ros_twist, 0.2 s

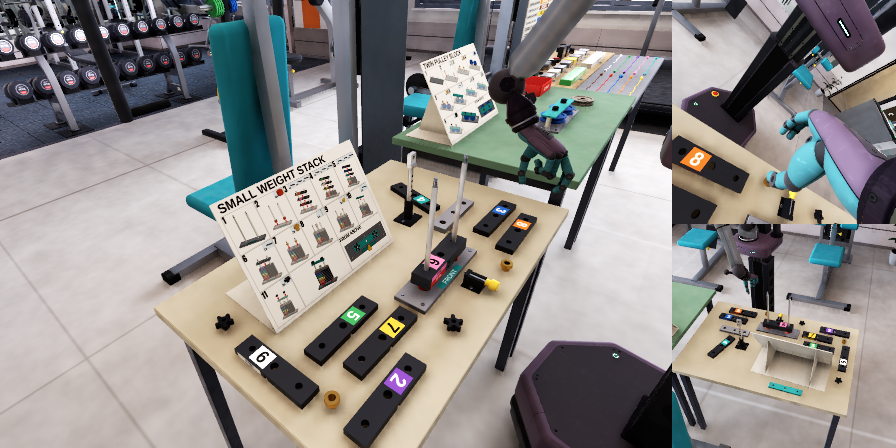R 333 168 195, -5 10 -99, -99 -17 3, 61, tips 15 9 124, 24 85 125, 6 85 125, -10 40 66, -21 39 59. Base. Camera 11 1028 640, 66 -51 -56, -64 -77 -5

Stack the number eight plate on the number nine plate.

twist: {linear: {x: 0.072, y: -0.091, z: -0.222}, angular: {x: 0.03, y: 0.01, z: 0.02}}
gripper: {position: 0.062}
thumb: {thumb_x: 0.000, thumb_y: 0.000, thumb_z: 0.000}
index: {index_x: 0.000, index_y: 0.000, index_z: 0.000}
middle: {middle_x: 0.000, middle_y: 0.000, middle_z: 0.000}
ring: {ring_x: 0.000, ring_y: 0.000, ring_z: 0.000}
little: {little_x: 0.000, little_y: 0.000, little_z: 0.000}
cmd_vel: {linear: {x: 0.000, y: 0.000}, angular: {z: 0.00}}
